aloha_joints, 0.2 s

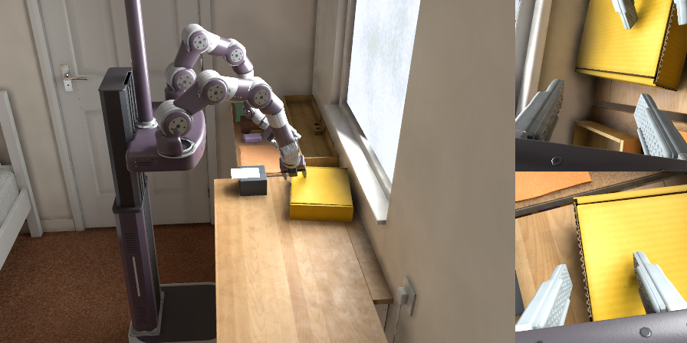R joints -17 55 38 67 96 27 21, 502 54 85, 21 53 -82, 98 -14 16, 67. L joints 20 26 78 66 120 54 -63, 501 182 158, 71 -49 -50, -56 3 -83, 76. Torso joints 877. Base. Camera 223 -1779 1209, 6 86 -51, 100 -7 0
[0.350, 0.460, 1.353, 1.148, 2.087, 0.950, -1.091, 0.81, -0.303, 0.953, 0.659, 1.174, 1.681, 0.466, 0.369, 0.71, 0.877, 0.000, 0.000, 0.000]

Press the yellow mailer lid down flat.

[0.350, 0.460, 1.353, 1.148, 2.087, 0.950, -1.091, 0.81, -0.301, 0.962, 0.655, 1.170, 1.676, 0.468, 0.373, 0.71, 0.877, 0.000, 0.000, 0.000]
